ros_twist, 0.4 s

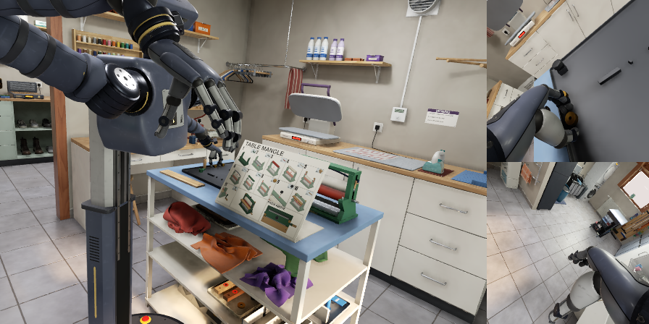R 392 -444 416, 0 0 -100, 100 0 0, 96, tips 15 -12 123, 21 106 124, 4 106 125, -13 107 122, -28 104 102. L -18 802 21, 0 2 -100, -48 -88 -2, 36, tips 15 -21 124, 24 -72 126, 6 -72 125, -10 -40 66, -21 -39 59. Base. Camera 579 -872 499, -24 94 -24, 96 27 10

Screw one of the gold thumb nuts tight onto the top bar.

right_twist: {linear: {x: 0.000, y: 0.000, z: 0.000}, angular: {x: 0.00, y: 0.00, z: 0.00}}
right_gripper: {position: 0.096}
right_thumb: {thumb_x: 0.000, thumb_y: 0.000, thumb_z: 0.000}
right_index: {index_x: 0.000, index_y: 0.000, index_z: 0.000}
right_middle: {middle_x: 0.000, middle_y: 0.000, middle_z: 0.000}
right_ring: {ring_x: 0.000, ring_y: 0.000, ring_z: 0.000}
right_little: {little_x: 0.000, little_y: 0.000, little_z: 0.000}
left_twist: {linear: {x: 0.000, y: 0.000, z: 0.000}, angular: {x: 0.00, y: 0.00, z: 0.00}}
left_gripper: {position: 0.014}
left_thumb: {thumb_x: 0.001, thumb_y: -0.025, thumb_z: -0.002}
left_index: {index_x: 0.000, index_y: 0.025, index_z: -0.001}
left_middle: {middle_x: 0.000, middle_y: 0.022, middle_z: -0.001}
left_ring: {ring_x: 0.000, ring_y: 0.000, ring_z: 0.000}
left_little: {little_x: 0.000, little_y: 0.000, little_z: 0.000}
cmd_vel: {linear: {x: 0.000, y: 0.000}, angular: {z: 0.000}}
